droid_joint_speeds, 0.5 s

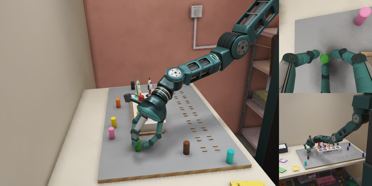R joints -2 41 38 61 -27 95, 748 68 53, 51 5 -86, -68 -60 -43, 32, tips 0 -24 152, 21 12 152, -21 12 152. Torso joints 701. Camera 947 638 498, -32 -85 -41, -93 38 -6

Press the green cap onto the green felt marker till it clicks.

[0.00, -0.02, 0.07, -0.08, -0.03, 0.10, 0.97, 0.000, 0.014, 0.000, -0.013, -0.008, 0.001, 0.013, -0.007, 0.001, 0.000]
